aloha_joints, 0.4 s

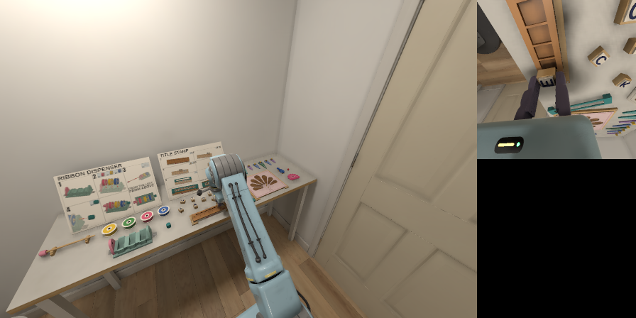R joints 4 53 -5 79 -10 57 63, 669 -69 62, -1 0 -100, 100 4 -1, 26. Torso joints 518. Camera 20 142 731, 76 -41 -50, -47 -88 0
[0.063, 0.929, -0.088, 1.378, -0.169, 0.987, 1.093, 0.36, 0.518]

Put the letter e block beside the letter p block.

[0.055, 0.925, -0.097, 1.389, -0.157, 0.974, 1.126, 0.28, 0.518]
